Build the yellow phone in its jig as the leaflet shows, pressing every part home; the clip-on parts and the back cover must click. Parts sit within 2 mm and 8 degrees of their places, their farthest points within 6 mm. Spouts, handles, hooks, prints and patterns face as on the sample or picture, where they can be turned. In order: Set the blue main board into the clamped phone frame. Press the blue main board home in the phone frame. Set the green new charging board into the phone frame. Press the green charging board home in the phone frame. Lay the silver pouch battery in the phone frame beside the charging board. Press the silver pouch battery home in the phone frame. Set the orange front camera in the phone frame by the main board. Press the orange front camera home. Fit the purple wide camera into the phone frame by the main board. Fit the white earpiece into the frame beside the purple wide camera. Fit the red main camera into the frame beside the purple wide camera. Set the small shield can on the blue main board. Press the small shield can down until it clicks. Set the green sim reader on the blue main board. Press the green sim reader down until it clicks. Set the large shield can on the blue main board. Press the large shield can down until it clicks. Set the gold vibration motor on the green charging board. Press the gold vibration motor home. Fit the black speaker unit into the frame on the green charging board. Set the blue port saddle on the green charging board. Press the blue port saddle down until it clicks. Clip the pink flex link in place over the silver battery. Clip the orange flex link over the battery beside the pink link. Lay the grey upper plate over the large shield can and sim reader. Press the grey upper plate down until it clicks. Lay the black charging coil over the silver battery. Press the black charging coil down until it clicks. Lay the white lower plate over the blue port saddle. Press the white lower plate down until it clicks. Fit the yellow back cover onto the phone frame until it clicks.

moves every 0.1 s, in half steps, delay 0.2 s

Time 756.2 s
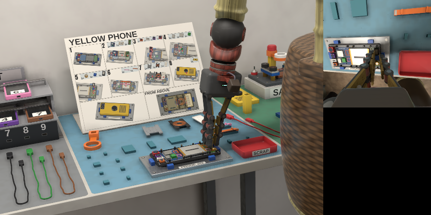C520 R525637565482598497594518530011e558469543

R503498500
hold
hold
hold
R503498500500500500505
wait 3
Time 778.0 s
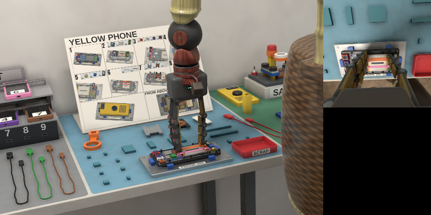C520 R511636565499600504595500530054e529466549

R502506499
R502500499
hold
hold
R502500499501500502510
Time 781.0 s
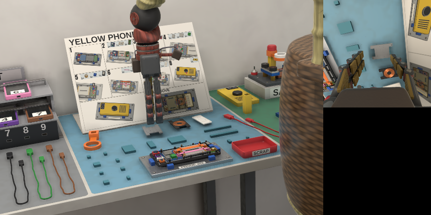C520 R486633609500600499482501598073e528477567

R503516500
hold
hold
hold
hold
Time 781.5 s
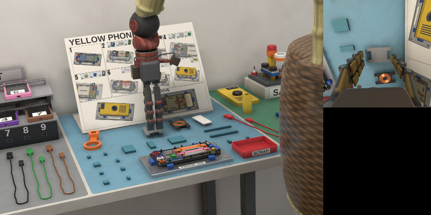C520 R486637610500600499478501598073e527480568

R502504499
R502510499502500499500
R502516499
R500516500
R503516500
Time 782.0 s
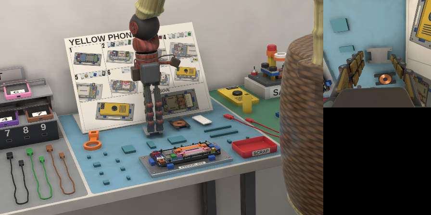C520 R486639610500600500479500598073e526482568

R504512499
hold
hold
hold
R502496499
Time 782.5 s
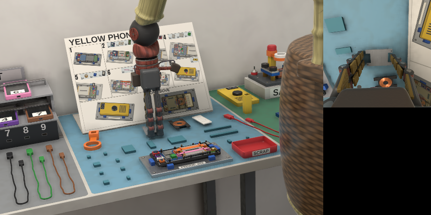C520 R486642610500600500479500598073e526485568

R502496499500500500483
hold
hold
hold
hold
hold
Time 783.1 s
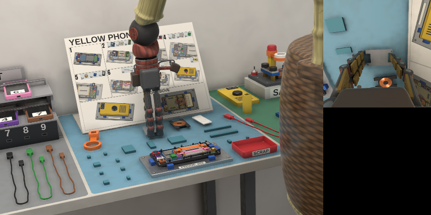C520 R486642610500600500479500598066e526485568

hold
hold
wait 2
R503486497
R503472497
R502454499
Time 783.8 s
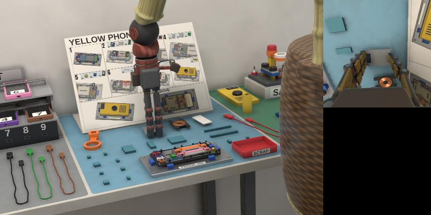C520 R486642610500600500479500598060e526484568

R503446495
R506454482
R510468465500498500500
R517484445500496500500
R520492429
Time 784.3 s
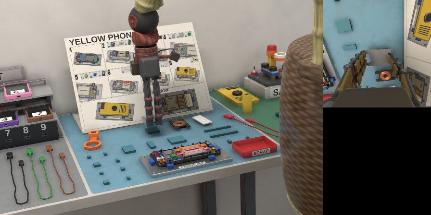C520 R486632608500600500478500598060e527475565

R527498410498496501500
R528496399498494501500
R530496392
R531496389499496498500
R530496392497496500500
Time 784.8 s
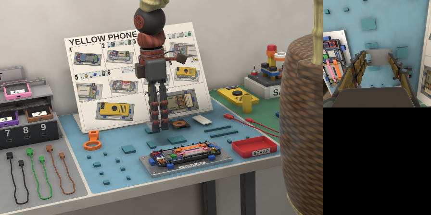C520 R491631590499600500475500597060e526468558

R529496396497494500500
R526498409
R522498423500496500500
R517502445
R512506461498498501500
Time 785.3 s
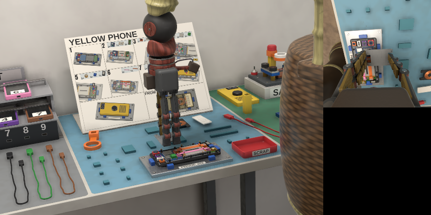C520 R498631562500600500471500596060e522461544

R509512480497498500500
R506512492
R503508500
hold
hold
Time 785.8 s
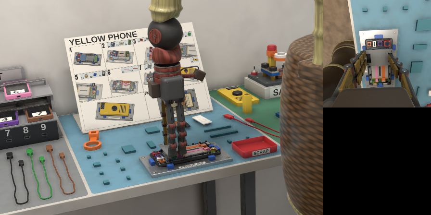C520 R500634555500600499470501595060e520463543

hold
R503498497
R502500499501502502500
R502502499
R503504500
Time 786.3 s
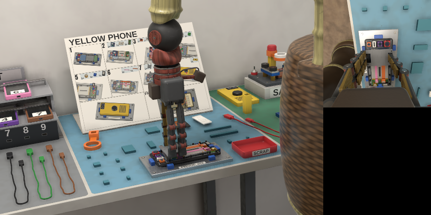C520 R500634555500600499470501595060e520463543

R503504500
R503504500
hold
hold
R502498499500500500510
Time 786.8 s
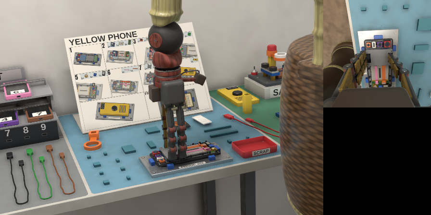C520 R500636555499600500470500596060e520465543

R502498499500500500505
hold
hold
hold
hold
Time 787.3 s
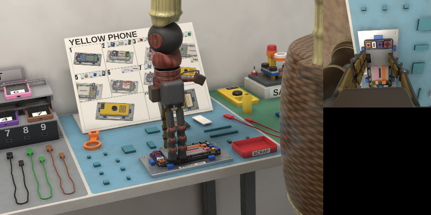C520 R500636555500600500470500596062e519465543

hold
R504496499
hold
hold
hold
